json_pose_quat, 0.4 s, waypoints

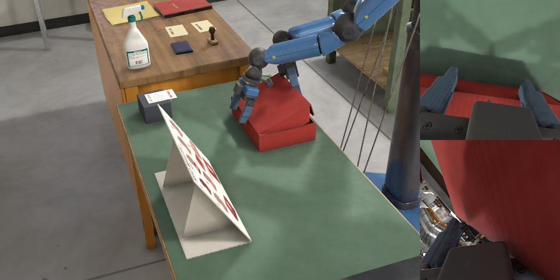R 401 -26 123, 9 83 -55, -37 -49 -79, 94. L 629 -33 70, 36 -2 -93, 0 -100 2, 94. Base. Camera 1163 1594 1094, -21 -81 -55, -96 29 -6
{"right": {"position": [0.401, -0.026, 0.123], "rotation": [0.471, -0.860, 0.188, 0.053], "gripper": 0.094}, "left": {"position": [0.629, -0.033, 0.070], "rotation": [0.011, 0.983, 0.000, 0.185], "gripper": 0.094}, "base": [0.000, 0.000, 0.000]}

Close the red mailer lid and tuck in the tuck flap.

{"right": {"position": [0.424, -0.023, 0.129], "rotation": [0.438, -0.877, 0.195, 0.038]}, "left": {"position": [0.627, -0.033, 0.069], "rotation": [0.011, 0.983, 0.004, 0.185]}}
